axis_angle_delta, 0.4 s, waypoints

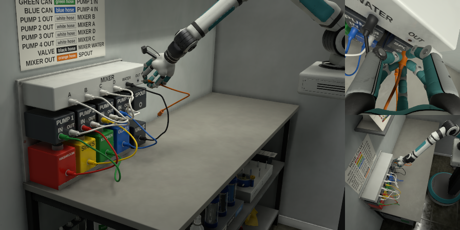R 729 313 298, 69 -11 -72, -32 -93 -17, 12, tips 0 -15 143, 21 -5 146, 8 11 143, -8 12 142, -14 -5 143. Base. Camera -110 1666 641, 45 -84 -29, -88 -48 3

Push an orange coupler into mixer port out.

position: 0.0 0.0 0.0; rotation: 0.83 -0.55 0.11 0.3; gripper: 0.0; thumb: -0.1 0.7 -0.4; index: -1.7 0.1 -0.9; middle: -0.8 -0.9 -0.8; ring: 0.4 -1.0 -0.5; little: 1.2 0.7 -0.8
